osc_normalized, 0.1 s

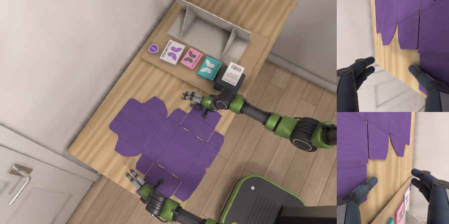R 718 -232 849, 85 13 -51, 51 8 86, 73, tips 0 -42 146, 12 48 147, -12 48 147. L 747 218 850, 83 -23 -51, -49 13 -86, 74, tips 0 43 146, 12 -47 147, -12 -47 147. Base. Camera 543 262 2144, 17 -29 -94, -86 -50 0

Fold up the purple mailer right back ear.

[-0.065, 0.008, -0.001, 0.001, -0.003, 0.097, -0.34, 0.000, -0.009, 0.000, 0.000, 0.000, 0.000, 0.000, 0.000, 0.000, -0.081, 0.000, 0.000, -0.006, 0.000, -0.060, -0.32, 0.000, 0.006, 0.000, 0.000, 0.000, 0.000, 0.000, 0.000, 0.000, 0.000, 0.000, 0.000]
